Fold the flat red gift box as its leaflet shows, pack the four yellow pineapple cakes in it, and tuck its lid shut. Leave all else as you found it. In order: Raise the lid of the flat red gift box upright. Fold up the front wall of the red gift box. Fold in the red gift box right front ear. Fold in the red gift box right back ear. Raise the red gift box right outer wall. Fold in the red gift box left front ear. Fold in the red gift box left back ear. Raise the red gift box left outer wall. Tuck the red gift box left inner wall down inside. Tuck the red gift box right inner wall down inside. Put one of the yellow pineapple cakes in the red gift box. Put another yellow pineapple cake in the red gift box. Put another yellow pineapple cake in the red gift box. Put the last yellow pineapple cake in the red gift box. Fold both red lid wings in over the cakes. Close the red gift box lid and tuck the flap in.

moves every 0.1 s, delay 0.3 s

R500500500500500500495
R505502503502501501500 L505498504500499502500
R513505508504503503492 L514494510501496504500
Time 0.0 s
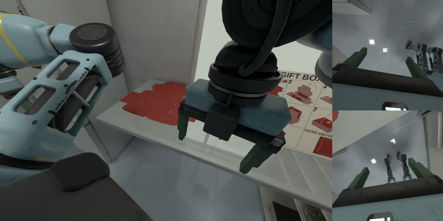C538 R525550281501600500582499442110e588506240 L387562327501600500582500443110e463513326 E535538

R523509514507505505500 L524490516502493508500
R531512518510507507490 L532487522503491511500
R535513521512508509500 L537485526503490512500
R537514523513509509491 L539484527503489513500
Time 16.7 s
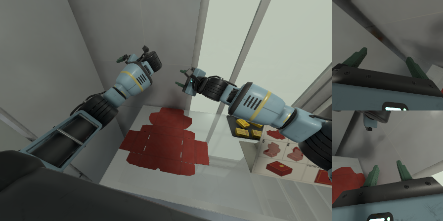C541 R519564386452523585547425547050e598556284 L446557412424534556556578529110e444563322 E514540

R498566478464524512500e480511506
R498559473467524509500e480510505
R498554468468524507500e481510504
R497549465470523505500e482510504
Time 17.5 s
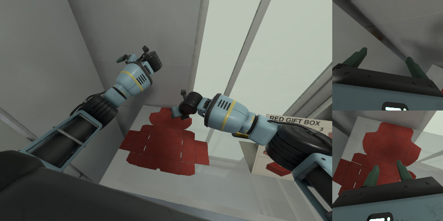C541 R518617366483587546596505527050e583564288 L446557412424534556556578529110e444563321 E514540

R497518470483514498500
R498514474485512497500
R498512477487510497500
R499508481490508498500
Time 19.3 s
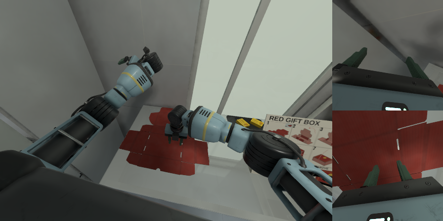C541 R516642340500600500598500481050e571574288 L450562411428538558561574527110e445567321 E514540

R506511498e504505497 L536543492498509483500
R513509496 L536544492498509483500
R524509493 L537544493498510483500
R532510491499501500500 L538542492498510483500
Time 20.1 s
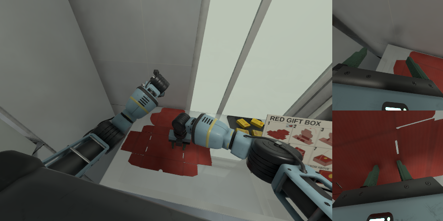C541 R524648337500600500598500481049e581576286 L481598403473567570594535503110e448591311 E514540

R535509490 L535537493499508485500
R536510490 L531533494499507487500
R530510491 L524527495499506490500
R524510493 L517519497499505492500
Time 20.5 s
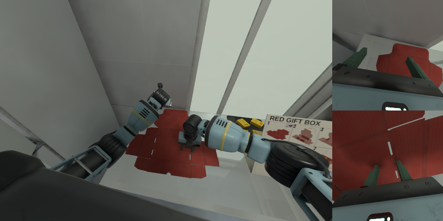C541 R536648334500600500598500481049e593575282 L497617400500571570599511489110e450601304 E514540

R516510495 L510511498
L504503500500501499500
hold
hold
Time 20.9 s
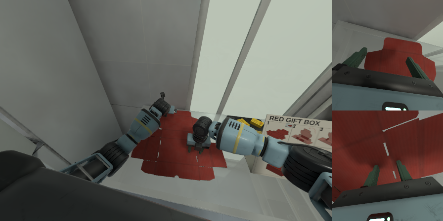C541 R545648332500600500598500481049e599575279 L506628398516571569598496481110e451604300 E514540

hold
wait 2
L503500501
hold
hold
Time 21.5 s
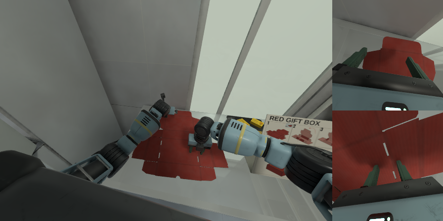C541 R545648331500600500598500481049e599575279 L506628398516571569598496481110e451604300 E514540

hold
Le494497504
Le487492509
R507509498 Le483489512
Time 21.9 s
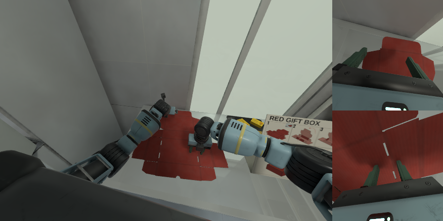C541 R545648331500600500598500481049e599575279 L507628398516571569598496481110e451604300 E514540

Le482486513
Le483485513
Le485483513
Le486483512
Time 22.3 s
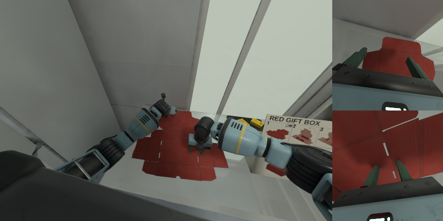C541 R545648331500600500598500481049e599575279 L507628397516571569598496481110e445600305 E514540

Le488482512
Le489481511
Le490480511
Le492479511
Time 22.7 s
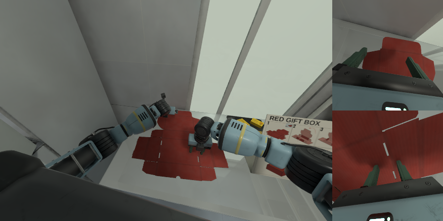C541 R545648331500600500598500481049e599575279 L507627397516571569598496481110e439592310 E514540

Le493479510
Le495478509
Le496478509
Le498477509
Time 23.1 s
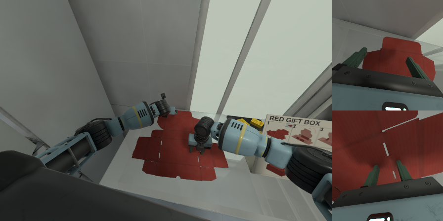C541 R546648331500600500598500481049e599575279 L507627397516571569598496481110e435583315 E514540

Le499478508
Le500477507
Le502477506
Le503477506
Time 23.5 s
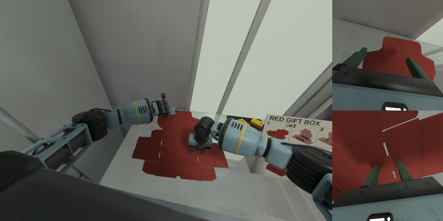C541 R546648331500600500598500481049e599575279 L507627397516571569598496481110e435573319 E514540

Le505478505
Le506478504
L501500501e507478503
L500501501e505485502
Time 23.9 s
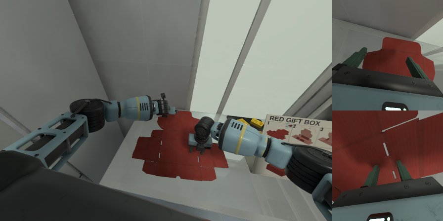C541 R546647331500600500598500481049e600575279 L507628397516571569598496481110e436563322 E514540

R506509498 Le502494501
hold
hold
R503493499500501499495 L500504499500499500500
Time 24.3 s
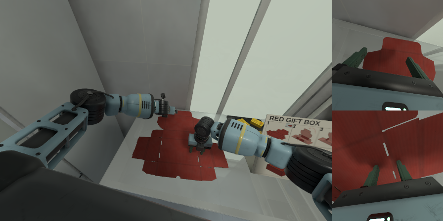C541 R546648331500600500598500481049e599575279 L507627398516571569598496481110e438557323 E514540

R500478504501500499489 L497508498
R495468523510497499500 L495509498500499500500
R495471540519495497497e496481507 L493510498500498500500
R497481549523494497500e494487506 L492515497500497500500
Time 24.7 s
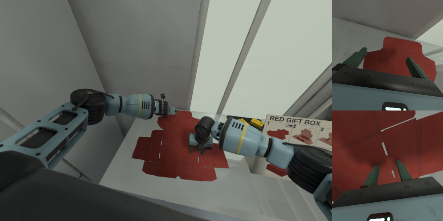C541 R545643331501600501598500481038e600573279 L506629397516571569598496482110e437558322 E514540

R500489554525495497497e492495505 L492516497500497500500
R501498556525497497500e488503505 L492515497
R500504556524499497500e482508506 L493514497500498500500
R499511554522500498500e476514506 L493513497500498500500
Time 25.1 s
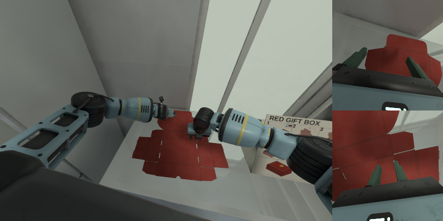C541 R545634352504594533599500489032e598568282 L503634396513571570599496485110e437561322 E514540

R499515550520500498500e472518505 L495511497500498500500
R500517540515500499500e473517503 L495509497
R500516529511500499500 L497509498499499500500
R500509515 L498505499
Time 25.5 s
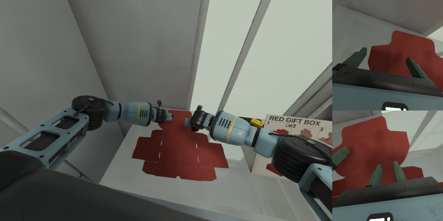C541 R544637375507579561599499490032e588573285 L500639395511570570599496488110e436564321 E514540

R500505504502501500500 L500502499500499500500
hold
hold
hold
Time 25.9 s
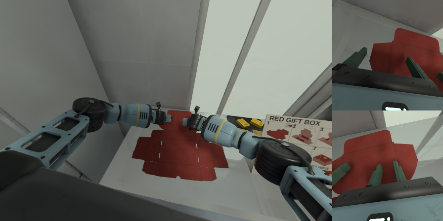C541 R544641383508572569599500489032e581576285 L499641394510571570599496490110e435565321 E514540

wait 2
R501501499 L499501500
R501502499 L499501499
L499501499
hold
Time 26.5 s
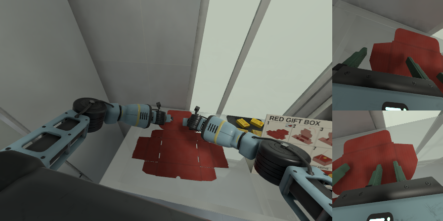C541 R544641383508572569599500489032e581577285 L499641394510571570599496490110e435565321 E514540

hold
hold
R500507500 L500505500
R501514500 L501509500
R501517500 L501511499
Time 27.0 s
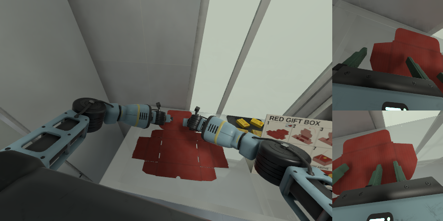C541 R544642383508572569599500489032e581577285 L499641394510571570599496490110e435565321 E514540

R500515500 L501509499
R500516499 L501508500
R501520499 L502509501
R501521499 L504508502
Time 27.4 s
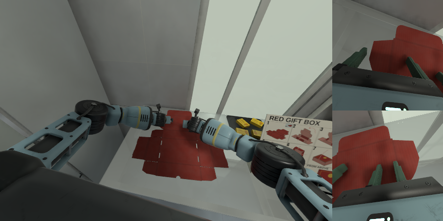C541 R545646384508571570599500489032e578580285 L499645394510571570599496490110e437568321 E514540

L508508501
L512507500e508501502
L514507500
L512506501
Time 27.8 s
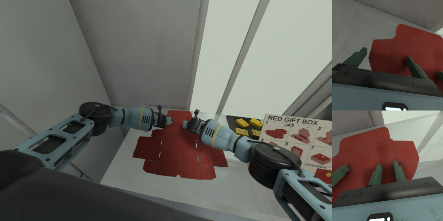C540 R545646385508570571599500489032e578581286 L500646396509570571600497491110e439570322 E514540

L510504501
L510502501
L510499500
L511495500
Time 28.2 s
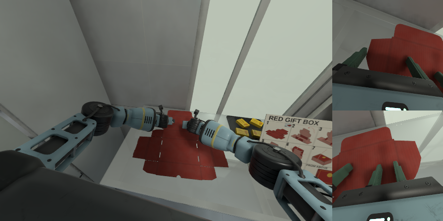C540 R545646385508569572599500490032e579581286 L502646395508570571600497492110e441569322 E514540

L513490500
L516484500
L518483500500503498492
L521485499
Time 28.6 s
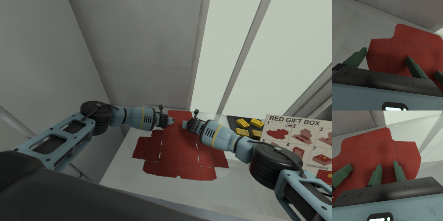C541 R545646385507569572599500490032e579580285 L502644394507571570600498492110e440568321 E514540

L523490498499503497476
L521496499
L517505501499502498470
L499506511501500501500
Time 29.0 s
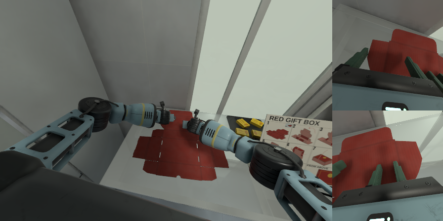C540 R545646385508569572599500490032e579580285 L504637395507570571600499492088e441564323 E514540

L494509512501501501471
L492511510501500501500e502503499
L492511507501500501472e501503499
L492510505502500501500e496504499
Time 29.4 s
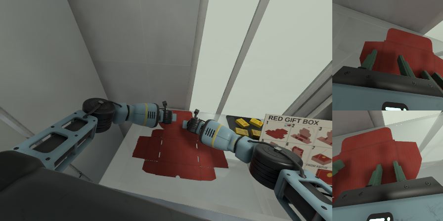C541 R545646385508569572599500490032e578580285 L507640396508570571599499489044e444566322 E514540

L491510503e494505499
L494508502e496503499
hold
hold
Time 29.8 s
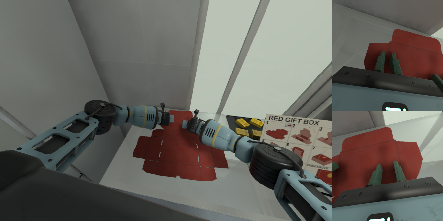C541 R544646385507569572599500490032e578580285 L503644397507568573599501490016e443568321 E514540

hold
hold
hold
hold
L501502503
